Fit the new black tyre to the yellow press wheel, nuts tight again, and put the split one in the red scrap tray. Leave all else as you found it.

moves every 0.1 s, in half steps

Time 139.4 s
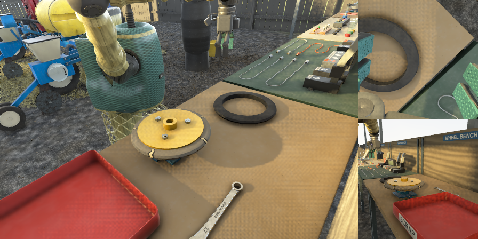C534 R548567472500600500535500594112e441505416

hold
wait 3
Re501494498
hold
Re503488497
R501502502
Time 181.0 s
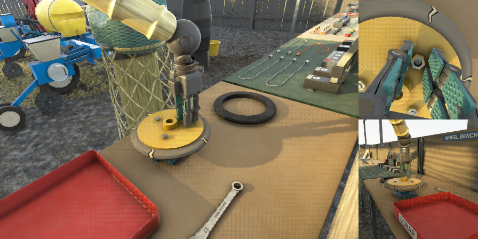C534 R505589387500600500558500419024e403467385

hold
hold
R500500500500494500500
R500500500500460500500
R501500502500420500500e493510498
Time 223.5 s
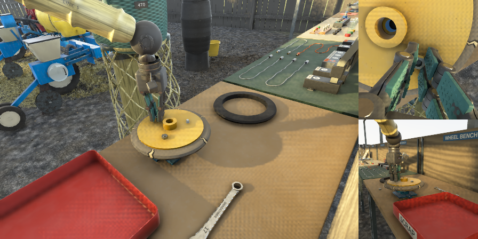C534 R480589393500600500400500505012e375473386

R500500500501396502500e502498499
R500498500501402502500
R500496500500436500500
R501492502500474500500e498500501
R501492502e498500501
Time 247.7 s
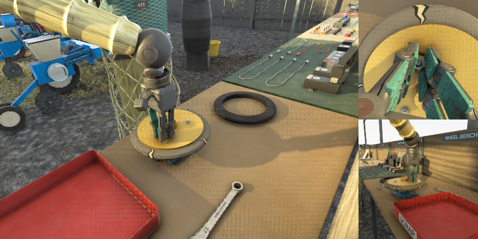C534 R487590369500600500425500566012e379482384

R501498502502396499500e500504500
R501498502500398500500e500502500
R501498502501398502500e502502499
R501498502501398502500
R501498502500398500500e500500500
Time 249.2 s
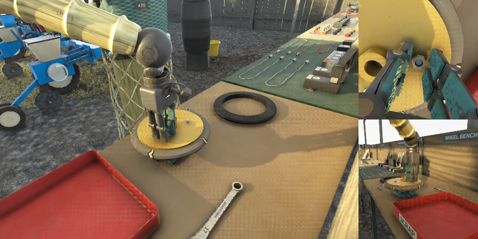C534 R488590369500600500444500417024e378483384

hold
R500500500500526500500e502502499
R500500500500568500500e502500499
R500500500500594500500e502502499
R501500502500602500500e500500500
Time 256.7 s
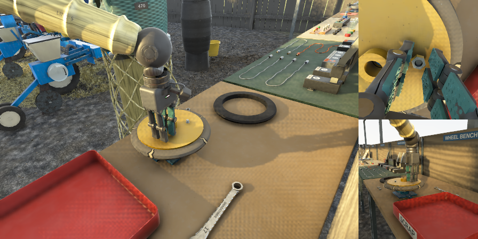C534 R487589369500600500439500421024e378483384

R500498500500580500500e500500500
R501500502500600500500
R500502500500602500500e500500500
R502498499500602500500
R501500502500604500500e500500500
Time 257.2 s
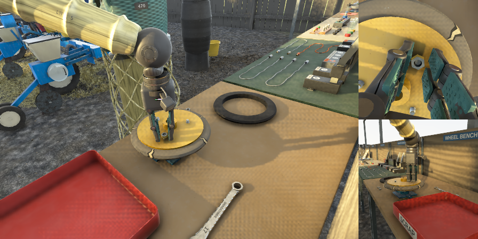C534 R487589369500600500400500501024e379482384

R501498502500602500500
R500500500500602500500e500500500
R502498499500602500500e500500500
R500500500500602500500e500498500
R500500500500602500500e500498500
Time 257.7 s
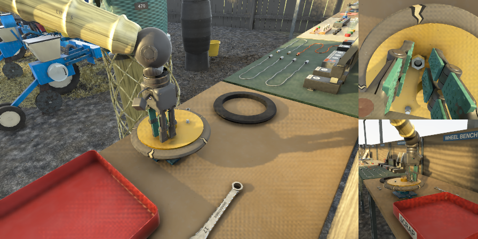C534 R487589369500600500443500582024e379482384

R501500502500602500500
R501500502501602502500e502500499
R500498500501602502500
R500500500498602501500e500498500
R500500500498604501500
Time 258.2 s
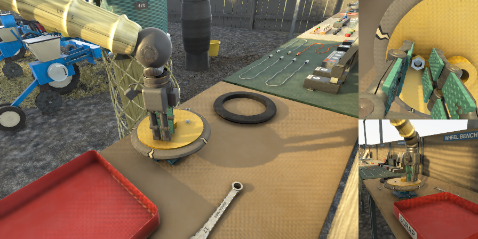C534 R487590369500600500534500594025e379481384

R501498502500604500500e500498500
R502498501500602500500
R500500500500602500500e500500500
R502498499500602500500
R500500500500602500500e504494501
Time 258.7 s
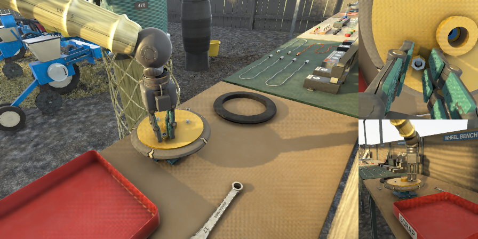C534 R487589369500600500597500525024e380480384

R500498500500602500500e504494501
R501500502500602500500e500500500
R501498502500602500500
R501502502500602500500e500498500
R502500501500604500500
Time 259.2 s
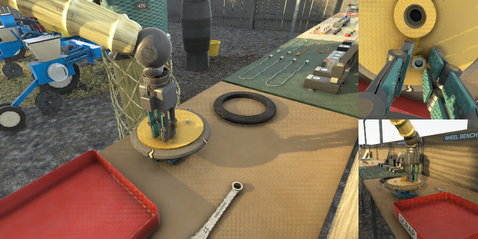C534 R487590369500600500576500436025e380478385

R500498500500602500500e504494501
R500498500500572500500
R501500502500530500500
hold
R500500500500500500476
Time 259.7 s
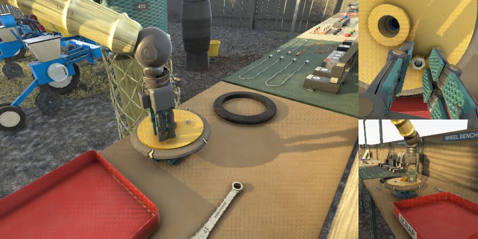C534 R488589369500600500543500410024e381477385

hold
hold
hold
hold
R501500502498468501500e496506499
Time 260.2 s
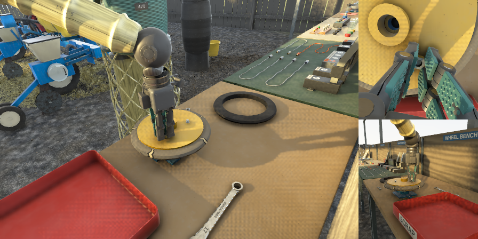C534 R487589369500600500546500411012e381477385

R501500502500426500500
R501500502500404500500e496508499
R501500502500398500500
R501500502500396500500e500504500
R501500502500396500500e500506500
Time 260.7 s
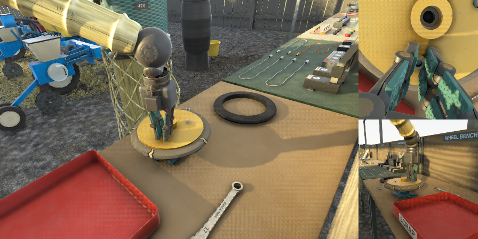C534 R487589369500600500596500472012e380478385

R501500502500396500500e494510500
R501500502500396500500
R501500502500396500500e500504500
R501500502500396500500e494510500
R501500502500396500500
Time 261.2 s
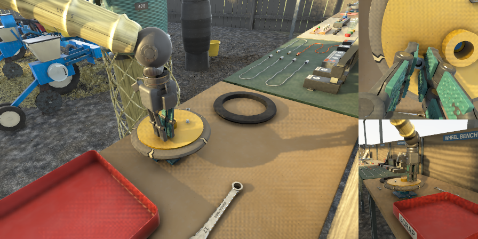C534 R487589369500600500571500570012e379480385

R501500502500396500500e500502500
R501500502500396500500e494510500
R501500502500396500500
R501500502500396500500e502502499
R501500502500396500500e498504501
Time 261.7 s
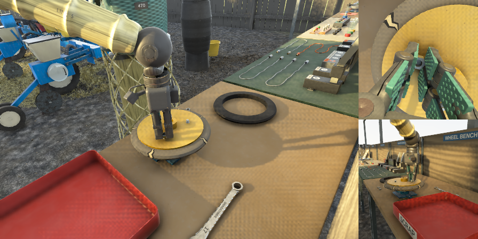C534 R487589369500600500482500598012e379481384

R501500502500396500500e494510500
R501500502500396500500
R501500502500396500500e500500500
R501500502500396500500e500506500
R501500502500396500500e498504501
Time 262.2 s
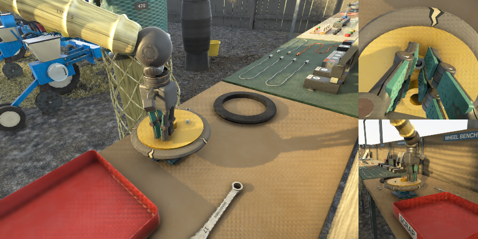C534 R487589369500600500408500540012e379482384

R501500502500396500500e500502500
R501500502500396500500e496508499
R501500502500396500500
R501500502500396500500e500502500
R501498502500420500500
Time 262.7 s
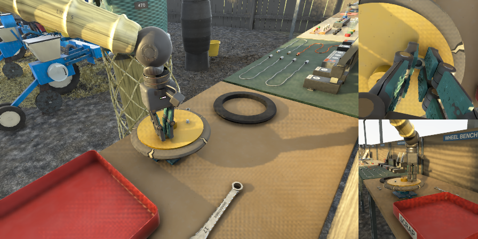C534 R487589369500600499414500449012e378482384

R500492500500462500500
R500490500
hold
R501498502501500502500
hold
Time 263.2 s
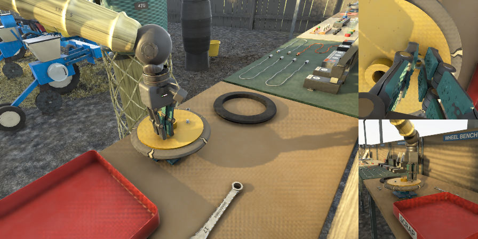C534 R487588369500600500419500441012e378482385

R500500500500500500500
R501488504500502500500
R504466513500506500500e494492502
R513462536500518500500
R524476566500534500500
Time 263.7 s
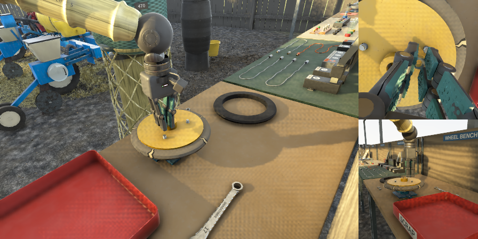C534 R489582374500600500414500449012e378480385

R531492589500544500500
R534500598500550500500e532494496
R535500602500552500500e541498496
R533500603502552499500e545498497
R535500602502552499500e551500497
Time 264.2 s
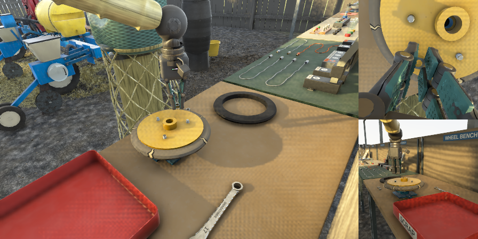C534 R498582401500600500400500493012e388477384

R535500600500552500500e556502498
R535500602500554500500e560502499
R535502602502554499500e563504500
R535500602502552499500e570506502
R533502603500552500500e572512503
